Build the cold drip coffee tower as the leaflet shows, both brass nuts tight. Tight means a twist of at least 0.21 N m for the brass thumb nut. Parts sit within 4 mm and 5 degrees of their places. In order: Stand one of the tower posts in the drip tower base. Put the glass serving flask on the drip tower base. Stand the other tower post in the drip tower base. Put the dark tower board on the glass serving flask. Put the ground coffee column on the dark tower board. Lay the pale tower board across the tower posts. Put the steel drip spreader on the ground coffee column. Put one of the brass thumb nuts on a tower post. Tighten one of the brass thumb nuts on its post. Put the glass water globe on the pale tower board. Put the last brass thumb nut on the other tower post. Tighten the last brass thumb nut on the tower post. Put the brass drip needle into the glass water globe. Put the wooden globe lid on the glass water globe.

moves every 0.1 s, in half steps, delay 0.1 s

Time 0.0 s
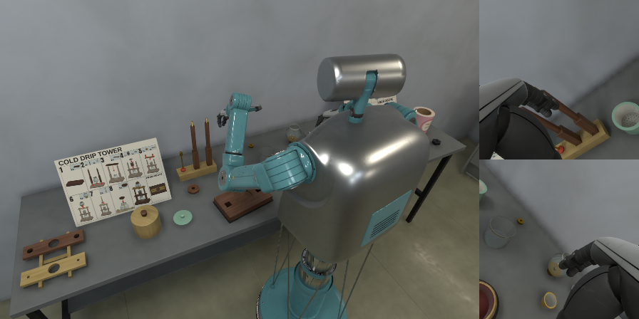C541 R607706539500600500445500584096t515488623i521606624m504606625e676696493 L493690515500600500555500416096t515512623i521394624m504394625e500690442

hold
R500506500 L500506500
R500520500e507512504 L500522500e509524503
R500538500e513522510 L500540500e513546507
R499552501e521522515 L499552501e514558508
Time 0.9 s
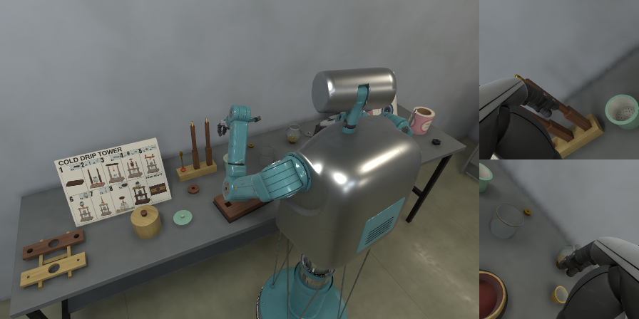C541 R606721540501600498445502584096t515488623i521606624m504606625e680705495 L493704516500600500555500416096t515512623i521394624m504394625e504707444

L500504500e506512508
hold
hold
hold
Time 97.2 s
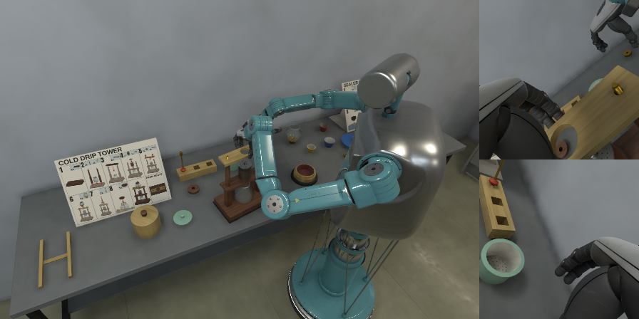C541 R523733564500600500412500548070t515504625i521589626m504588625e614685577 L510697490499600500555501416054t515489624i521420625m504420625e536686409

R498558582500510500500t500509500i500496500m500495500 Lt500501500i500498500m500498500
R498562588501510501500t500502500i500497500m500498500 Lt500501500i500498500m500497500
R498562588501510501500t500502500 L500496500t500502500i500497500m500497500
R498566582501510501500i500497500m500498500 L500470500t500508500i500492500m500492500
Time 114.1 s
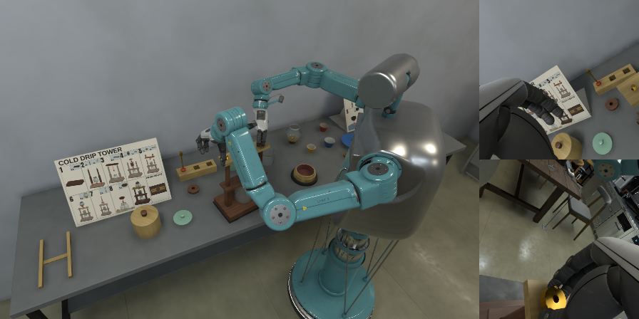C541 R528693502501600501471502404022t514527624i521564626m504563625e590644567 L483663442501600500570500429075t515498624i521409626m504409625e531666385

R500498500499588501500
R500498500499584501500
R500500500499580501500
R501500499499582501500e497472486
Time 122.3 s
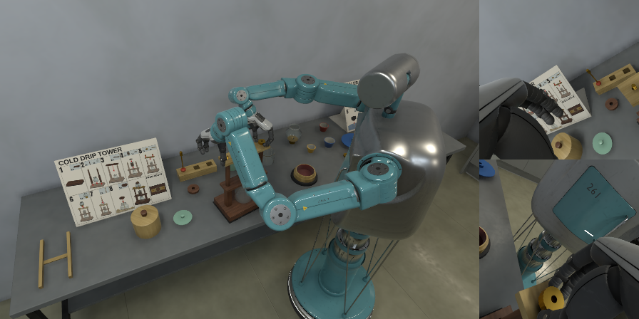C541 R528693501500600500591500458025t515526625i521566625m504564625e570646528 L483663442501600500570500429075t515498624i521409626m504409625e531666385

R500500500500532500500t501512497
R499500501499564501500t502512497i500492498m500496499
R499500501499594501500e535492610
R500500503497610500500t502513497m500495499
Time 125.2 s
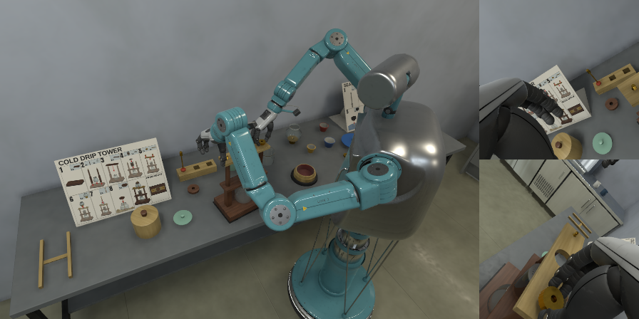C541 R528693501500600500415500447027t514525625i522568625m504566625e597612558 L483663442501600500570500429075t515498624i521409626m504409625e531666385

R501500499500452500500t500495500i500505500m500506500e489596559
R499500499500430500500t501496500i500503500e479634561
R499502504500416500500e473644538 Le500498500
R499502504500404500500
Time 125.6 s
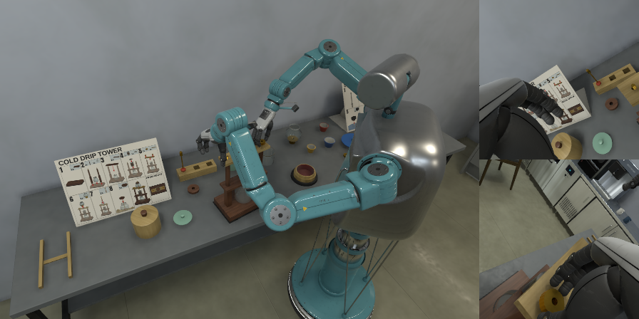C541 R528692501500600500441500419036t515521625i522572626m504571625e593635568 L483663442501600500570500429075t515498624i521409626m504409625e531665385

R500502500500394500500
R500500497500390500500
R500500497501388501500
R500500497501388501500
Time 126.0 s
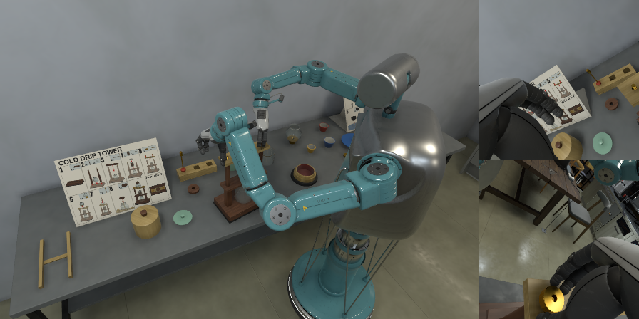C541 R528693502500600500502500400036t515521625i522572626m504572625e585647562 L483663442500600500570500429075t515498624i521409626m504409625e531666385

R500500497501388501500e438494383
R500500497503390500500
R500496497504406501500
R500496497504446501500
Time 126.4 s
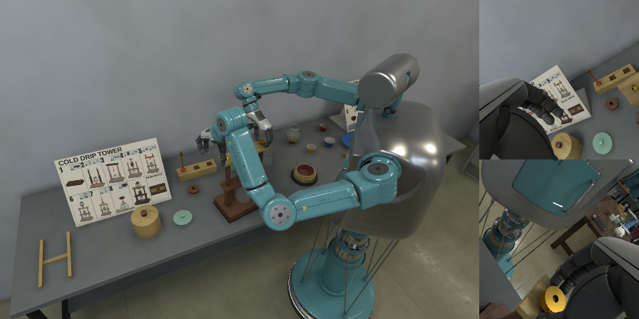C541 R528693502500600498579499439036t515521625i522572626m504572625e571648534 L483663442501600500570500429075t515498624i521409626m504409625e531666385

R499498499504482501500
R499500501
hold
hold
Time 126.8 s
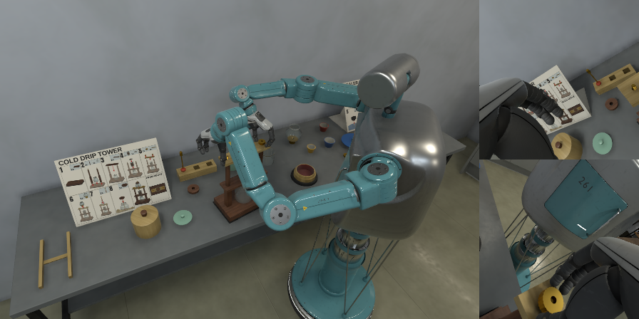C541 R528693502500600499587499451036t515521625i522572626m504572625e571648531 L483663442501600500570500429075t515498624i521409626m504409625e531666385

hold
hold
R497502500
hold
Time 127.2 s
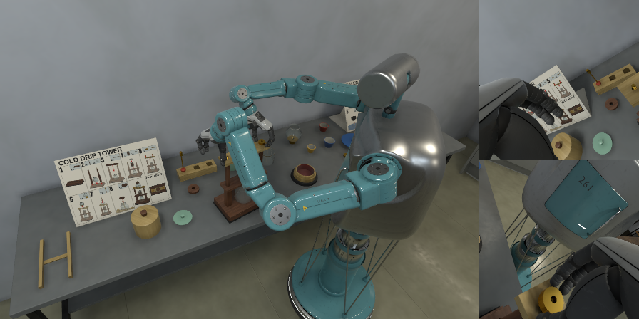C541 R528693502500600500587500451036t515521625i522572626m504572625e571647531 L483663442501600500570500429075t515498624i521409626m504409625e531666385

R500500500
hold
hold
Rt500503500i499498500m500498500
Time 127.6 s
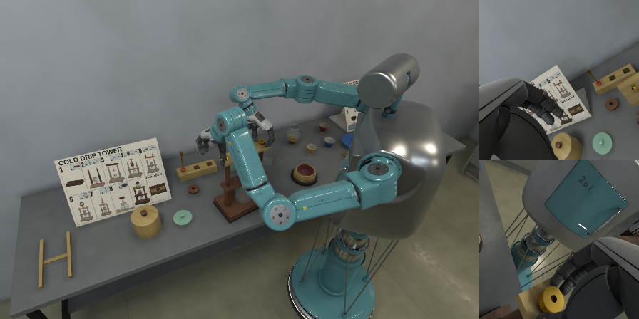C541 R528693502500600500587500451036t515521625i522572626m504572625e571648531 L483663442501600500570500429075t515498624i521409626m504409625e531666385

Rt500507500i499494500m500495500
R500500500500502500500m500495500
Rt500505500i500494500m500495500
Rt500500499i500499500m500495500
Rm500495500
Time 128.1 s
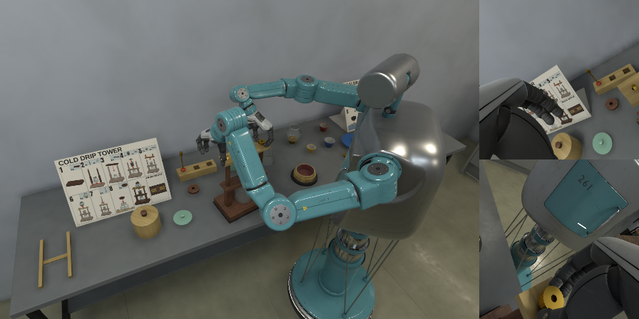C541 R528693502500600500587500450025t515526625i521567626m504566626e571647531 L483663442501600500570500429075t515498624i521409626m504409625e531666385

R500502500500502500500m500497500
R500500500500504500500t501508499i500494499m500499499
R500500500500514500500t501515497i500490497m500498498
R500500500500530500500m500497498e507498535
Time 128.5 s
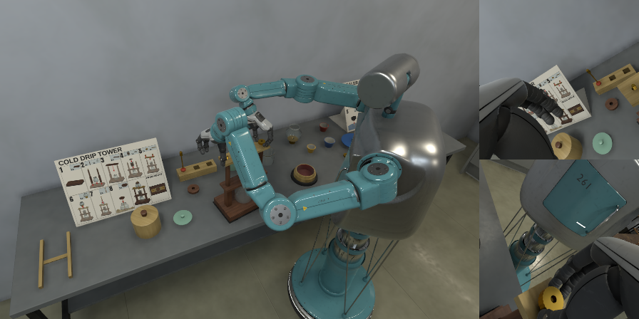C541 R528693501500600500586500448024t515526624i521566626m504564626e571648531 L483663442501600500570500429075t515498624i521409626m504409625e531666385

R499500501500562500500m500496498
R499500501500592500500t503514497i499491498e542496606
R501500501499606501500i499490498m500496499
R501500501499608501500t503516496i499489497m500495499e563488610
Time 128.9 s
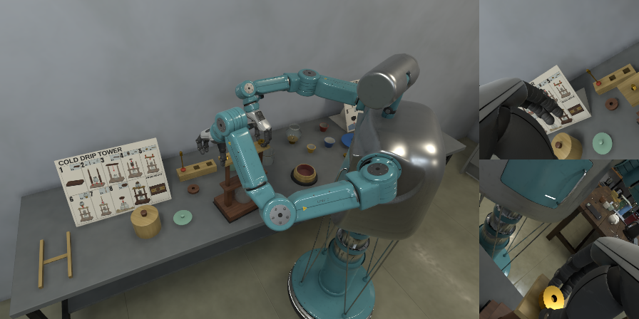C541 R528693502499600501542501409023t514527624i521566626m504564625e578647551 L483663442501600500570500429075t515498624i521409626m504409625e531666385

R500500500497610500500t503517495i499488496m500495498
R500500500497608500500e566468579
R500500500497604500500
R500498500499598501500e548430531
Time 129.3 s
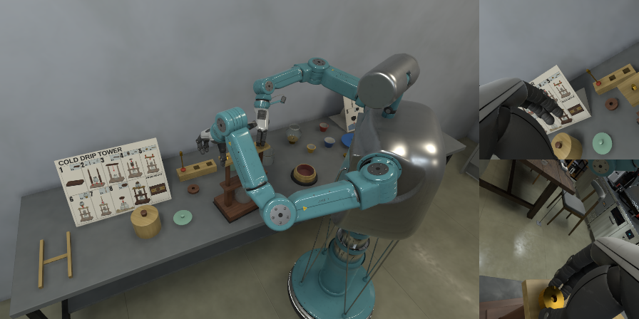C541 R528693502500600501467501406022t514528624i521565625m504563625e590641567 L483663442501600500570500429075t515498624i521409626m504409625e531666385

R500498500499588501500
R500498500499580501500e527412490
R501498499499574501500
R501498499499552501500
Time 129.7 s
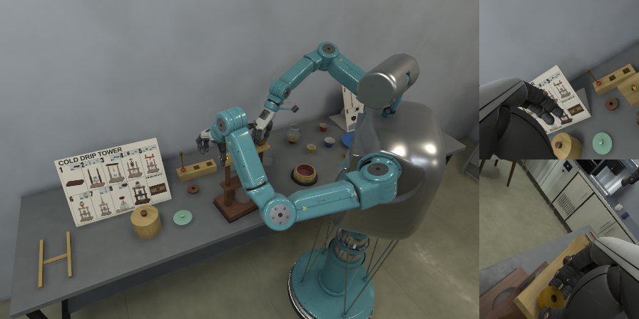C541 R528693502500600501424500435022t514528624i521565625m504563625e595628567 L483663442501600500570500429075t515498624i521409626m504409625e531666385

hold
hold
R499498501500502500500
hold
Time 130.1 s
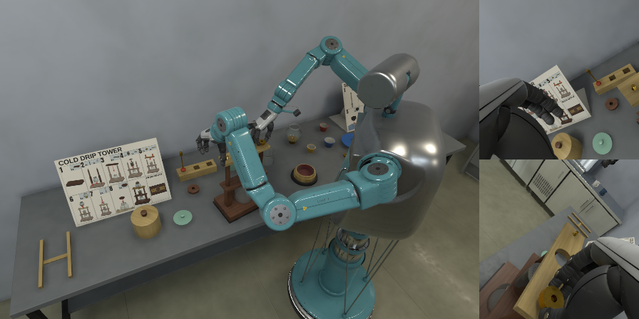C541 R528693502499600500414500449022t514528624i521565625m504564625e596621564 L483663442501600500570500429075t515498624i521409626m504409625e531666385

hold
Rt502511497i500492498m500497499
R500500500500498500500t501503500i500498500m500499500
Rt500499500i500501500m500501500
R500500500500496500500t500499500i500501500m500502500
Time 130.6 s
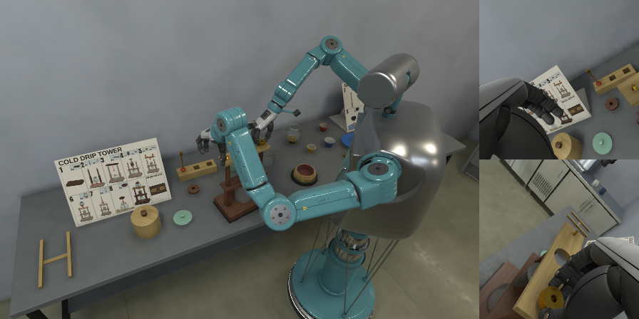C541 R528693502499600500414500448024t514526624i521566626m504564625e596621564 L483663442501600500570500429075t515498624i521409626m504409625e531666385

R499500499499488499500t500499500i500502500m500502500
R500500497499476499500t500498500i500502500m500503500
R500500497499454499500t500495500i500505500m500506500e492564526
R500500500500434500500t501495500
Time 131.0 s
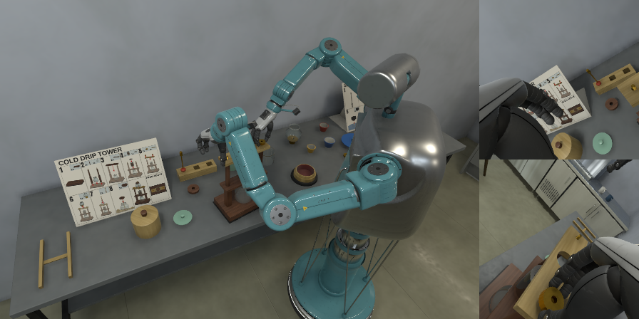C541 R528693501500600500422500438029t514524624i521569626m504567625e595627567 L483663442501600500570500429075t515498624i521409626m504409625e531666385

R499502504500420500500t501497500
R500502503500408500500t501500500m501502500
R501502499500398500500
R499500499500392500500
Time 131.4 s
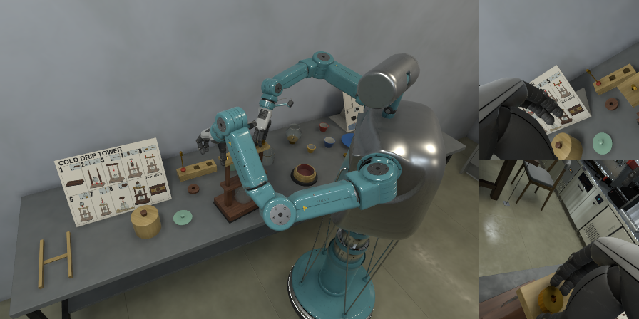C541 R528693502501600500470500405037t515521624i521572626m504572625e589643565 L483663442500600500570500429075t515498624i521409626m504409625e531666385

R499500499500390500500e437524418
R499502499501390501500
R499500499501390501500
R500500500501388501500
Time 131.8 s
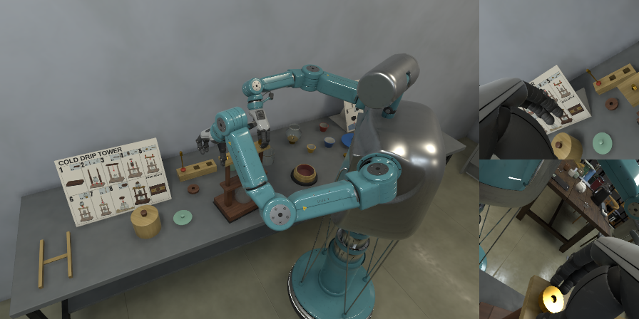C541 R528693501500600499537499407037t515521624i521573626m504572625e579647552 L483663442500600500570500429075t515498624i521409626m504409625e531666385

R501500499503398500500
R501500499504438501500
R500498500504478501500
R499500504504496501500
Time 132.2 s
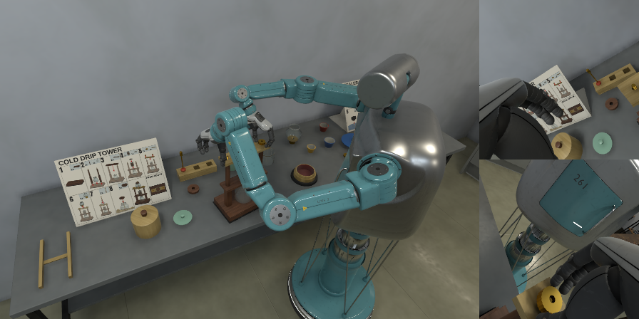C541 R528693501501600498587499451037t515521624i521573626m504572625e571648531 L483663441501600500570500429075t515498624i521409626m504409625e531666385

hold
Rt500501500i500498500
Rt500506500i500494500m500495500
Ri500494500
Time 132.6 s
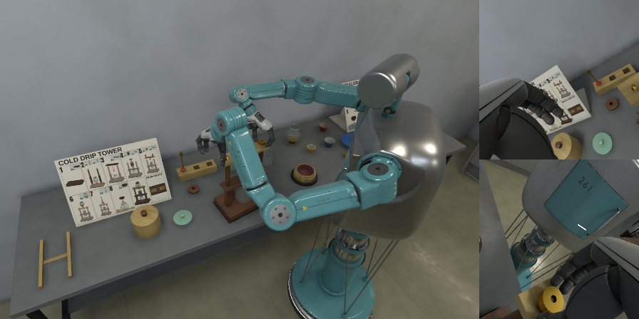C541 R528693501501600500587499451036t515521624i521572626m504572625e571648530 L483663442501600500570500429075t515498624i521409626m504409625e531666385

R500500500500502500500t500505500i500493500m500495500
Rt500502500i500493500m500495500
R500500500500502500500t500499500i500499499m500495500
Rm500495500
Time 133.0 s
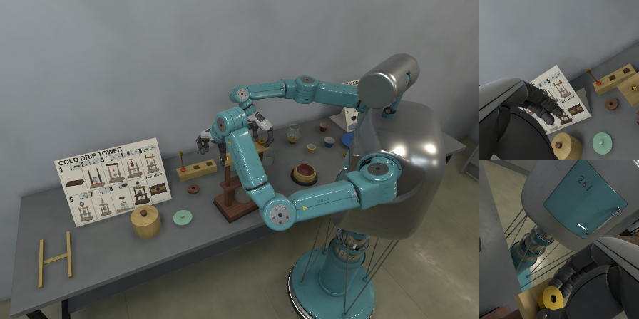C541 R528693501501600500587499450026t515525625i521565626m505565625e571648530 L483663442501600500570500429075t515498624i521409626m504409625e531666385

R499500501500502500500i500500499m500495500
Rt500506499i500496500m500500499
R500500500500510500500t501513497i500492498m500499498e503492511
R500500500500522500500
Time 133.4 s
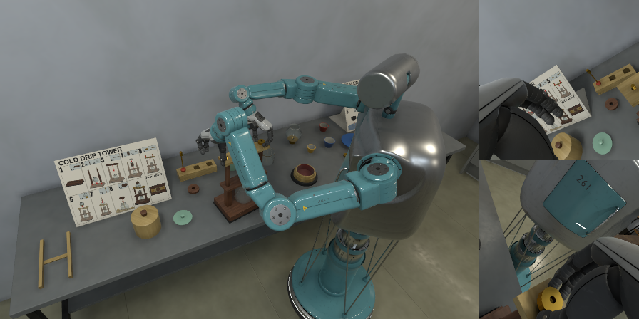C541 R528693501501600500586499449024t515525625i521565626m504563625e571648531 L483663442501600500570500429075t515498624i521409626m504409625e531666385

R499500501501550501500t501512497i499491498m500497499
R500500500500580503500t502512497m500496499
R501500501499602501500t503513497i499490497e546500619
R501500501499608501500t503515497i499489497
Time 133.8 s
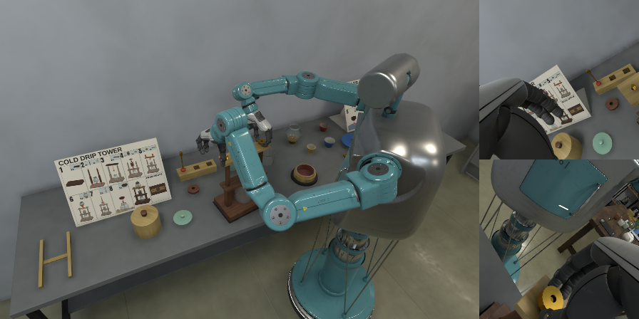C541 R528693501499600501565501424023t514527624i521565626m504563625e574648542 L483663441501600500570500429075t515498624i521409626m504409625e531666385

R500500500499610501500t503516496i499488496m500496499e563486601
R500500500497610503500t503517495i499488496
R501500501497604503500e563460568
R501498501497598503500
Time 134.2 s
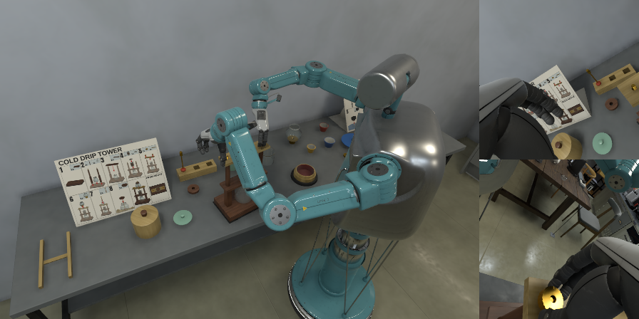C541 R528693501499600501483501401022t514527624i521564625m504562625e589642566 L483663442501600500570500429075t515498624i521409626m504409625e531666385

R501500499499590501500e538420515
R500500497499582501500
R501498499499576501500
R501498499499564501500
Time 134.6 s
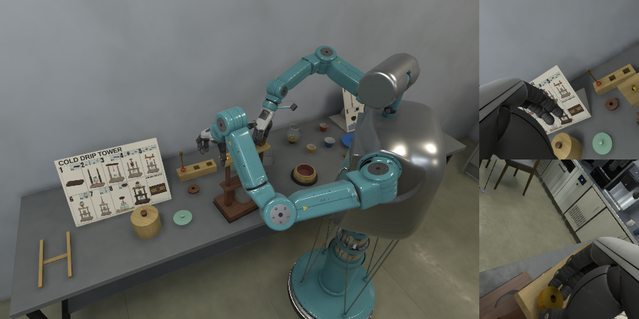C541 R528693501499600501428500430022t514527624i521564625m504562625e595626567 L483663442501600500570500429075t515498624i521409626m504409625e531666385

R500498500499538501500
Re501482490
Rt504517495
hold
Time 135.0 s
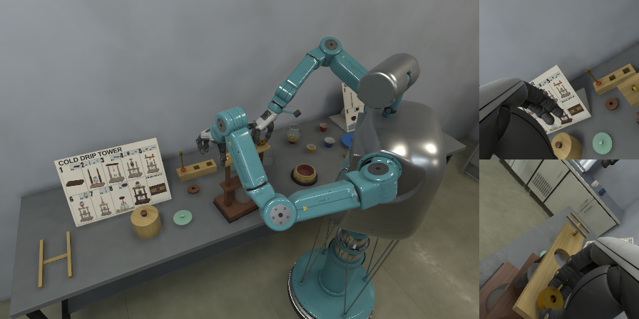C541 R528693501499600501414499449022t514527624i521565625m504562625e596621564 L483663442501600500570500429075t515498624i521409626m504409625e531666385

hold
hold
Rt503511498i499491498m500497499
Rt500503500i500498500m500499500
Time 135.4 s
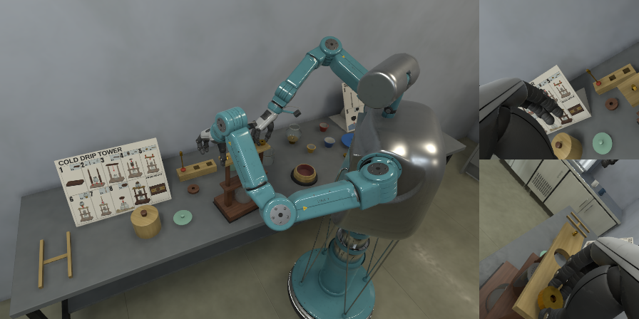C541 R528693501499600501414499449022t514527624i521565625m504562625e596621564 L483663442501600500570500429075t515498624i521409626m504409625e531666385

R500500500500498500500t500499500i500501500m500501500
R500500500500496500500t500499500i500501500m500502500
R500500500499488499500t500499500i500502500m500502500
R500500500500476497500t500498500i500502500m500503500
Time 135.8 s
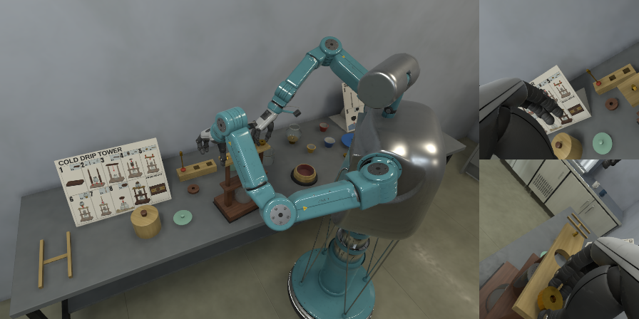C541 R528693501498600501415499447026t514524625i521567626m504564625e596622565 L483663442501600500570500429075t515498624i521409626m504409625e531666385

R499502501500454497500t500495500i500506500m500507500e493566527
R499500501500434497500m500507500
R500502503500420500500t501498499
R500500500500408500500
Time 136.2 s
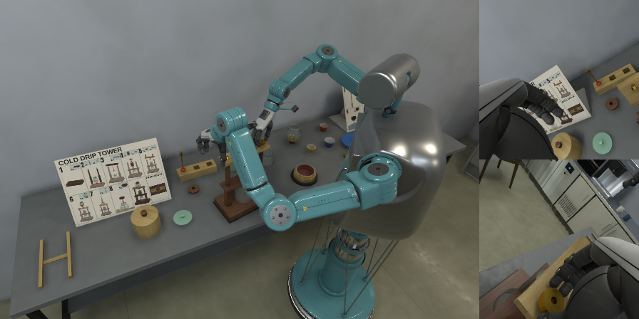C541 R528693501500600501434501425035t514521625i521572626m504570625e594633568 L483663442501600500570500429075t515498624i521409626m504409625e531666385

R500502500500398500500t501501500
R500502500500392500500
R500502500500390500500e436526420
R500500497501390501500
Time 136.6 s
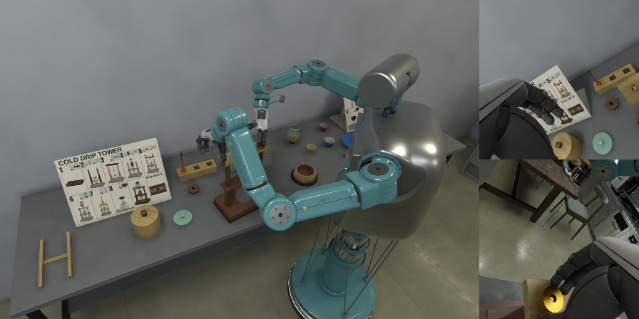C541 R528693502500600500509500400037t515521624i521573626m504572625e582647558 L483663442500600500570500429075t515498624i521409626m504409625e531666385

R499498499501390501500
R499500499503388500500
R500500500504398499500e461490374
R501500499506438500500
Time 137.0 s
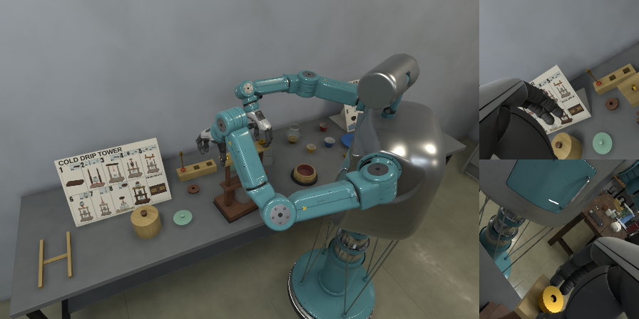C541 R528693501500600498577499436037t515521624i521573626m504572625e571648534 L483663442501600500570500429075t515498624i521409626m504409625e531666385

R500498500504478501500
hold
hold
Ri500497499
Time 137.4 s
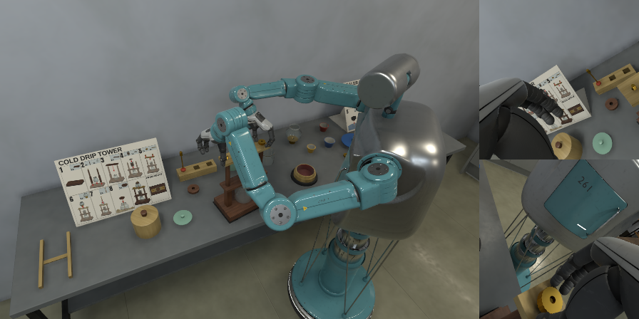C541 R528693501500600499587499451037t515521624i521573626m504572625e571647530 L483663442501600500570500429075t515498624i521409626m504409625e531666385

Rt500505500i500493499m500495500
hold
Rt500505500i500496500m500495500
R499500501501502501500t500504500i500496500m500495500
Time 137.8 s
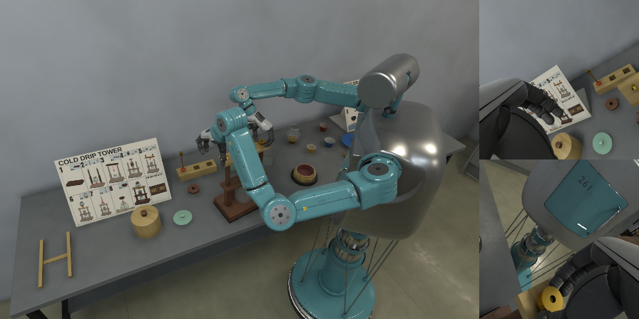C541 R528693501500600500587500451028t515525624i521567625m504568625e571647530 L483663442501600500570500429075t515498624i521409626m504409625e531666385

Rt500499500i500501500m500495500
R500502500500502500500m500495500
R500502500t500502500i500499500m501500500
R500500500500504500500t500508498i500495499m500499499
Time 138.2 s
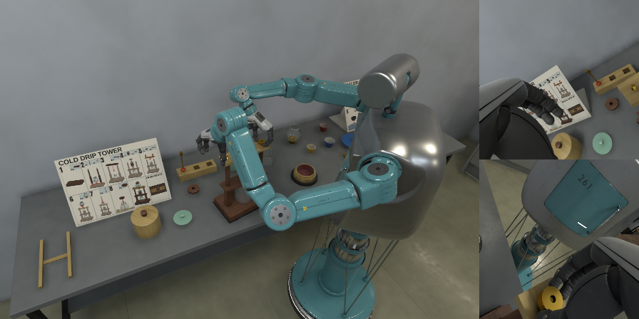C541 R528693501500600500586500450026t515524625i521567625m504563626e571647531 L483663442501600500570500429075t515498624i521409626m504409625e531666385

R500500500500514500500t501510498i500494499m500499499
R500500500500530500500t501509498i500494499m500497499
R500500500499562501500t501510498i499492498m500496499
R500500503499590501500t502512498e537502607
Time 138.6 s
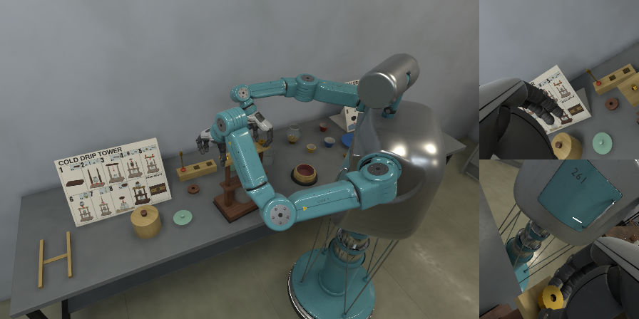C541 R528693501500600501577501437023t514527624i522566625m504563625e573648539 L483663441501600500570500429075t515498624i521409626m504409625e531666385

R501500504499606501500t502513497i499491497
R501500501499610501500t503514496i499490497m500496498e564488611
R501500499499610501500t503516496i499489497
R500498500497608503500t503516495
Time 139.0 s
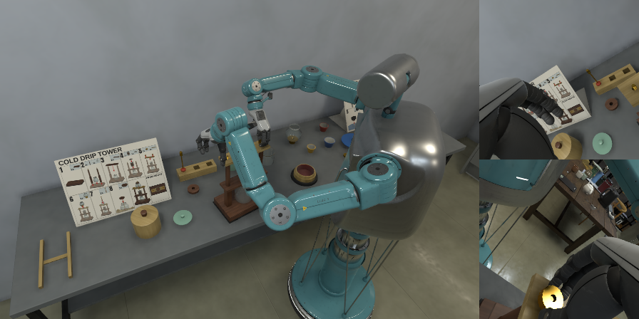C541 R528693502499600502514502401022t514527624i521566625m504562625e585645561 L483663442501600500570500429075t515498624i521409626m504409625e531665385

R500500500497602503500e558456558
R500498500497594503500i500488497e547432532 Le500498497
R501498499497586503500
R501498499497580503500e523422491
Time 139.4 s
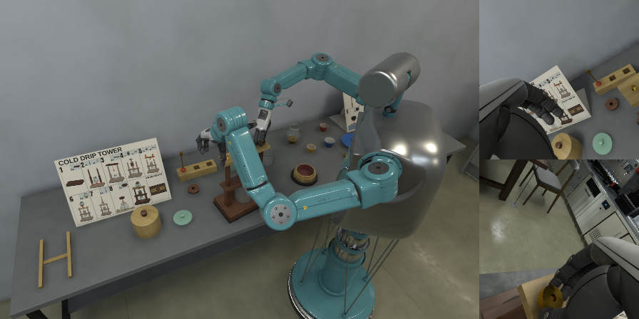C541 R528693502499600502446501416022t515528624i521566625m504562625e594634569 L483663442500600500570500428075t515498624i521409626m504409625e531665385

R500498500499574501500
R500498500499554501500
R499498499497526500500
hold
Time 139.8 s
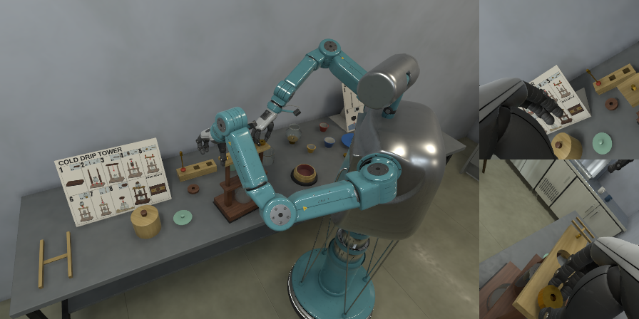C541 R528693502498600502416499446022t515528624i522566626m504562625e596624566 L483663441501600500570500429075t515498624i521409626m504409625e531665385

R500498500500502500500
hold
hold
Rt503515496
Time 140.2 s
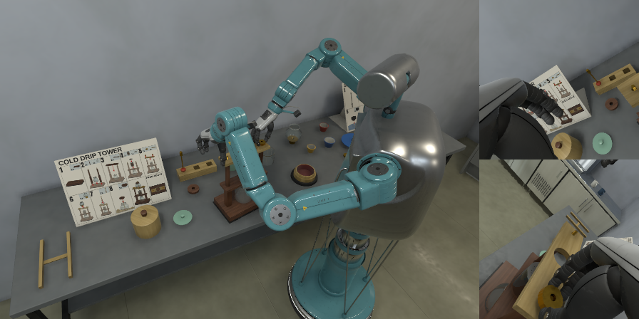C541 R528693502498600501414499449022t515528624i522566626m504562625e596623565 L483663442501600500570500429075t515498624i521409626m504409625e531665385

Rt501507498i499494498m500498499
R500498500500498500500t500499500i500501500m500501500
Re499496496
R500500500500498500500t500499500i500502500m500502500
R500500500500488497500t500499500i500502500m500502500
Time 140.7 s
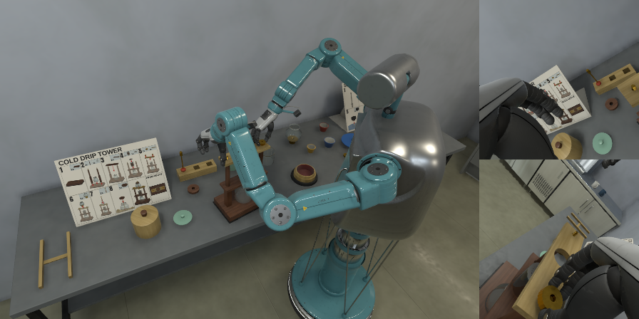C541 R528693502498600501415499448025t514526624i522567626m503563625e596623565 L483663442501600500570500429075t515498624i521409626m504409625e531665385

R500500500499474496500t500497500i500503500m500504500
R500500500499452496500t501494500i500504500m500507500
R500502500500434497500t501496500
R499502501500422500500t500499500m501504500
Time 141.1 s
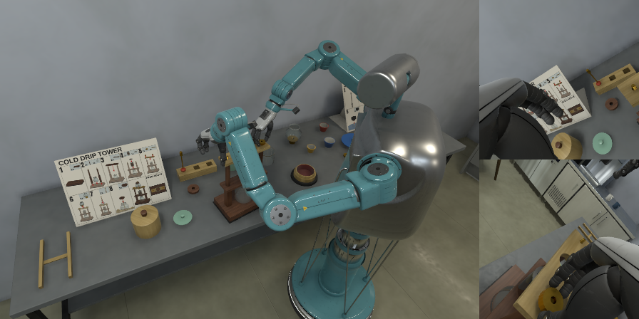C541 R528693501501600501430501429034t515521624i522571626m503569625e594632568 L483663442501600500570500429075t515498624i521409626m504409625e531665385

R500500500500408500500
R500500500500398500500
R499502499500392500500e443544441
R499502499500390500500m500501501
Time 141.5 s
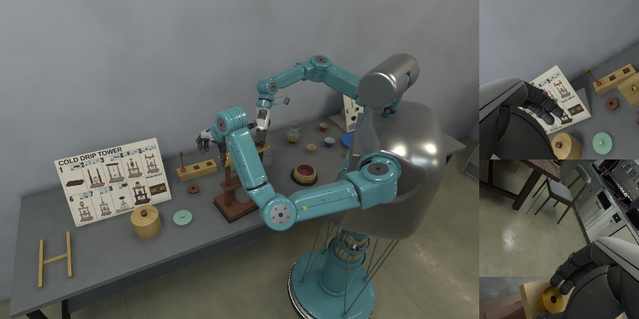C541 R528693502500600501480501402036t515521624i522572626m504572625e589643565 L483663442500600500570500429075t515498624i521409626m504409625e531665385

R500500497500390500500
R501500499501390499500
R500502500503388500500e448496373
R500502500503398500500
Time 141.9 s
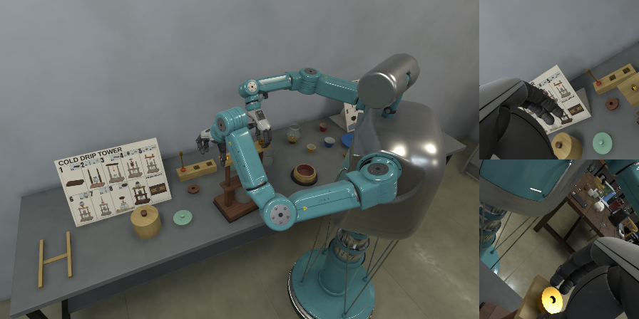C541 R528693501501600499563499422036t515521624i522572626m504573626e573648540 L483663442500600500570500429075t515498624i521409626m504409625e531665385

R500498500503438500500
hold
R499500504504496501500
hold
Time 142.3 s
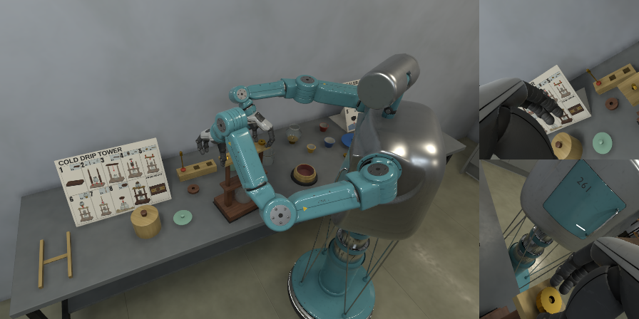C541 R528693501501600499587499451036t515521624i522572626m504573626e571647530 L483663442501600500570500429075t515498624i521409626m504409625e531665385

hold
Ri499498500m500499500
Rt500505501i499494500m500494500
R500500500501502501500t500505501i500494500
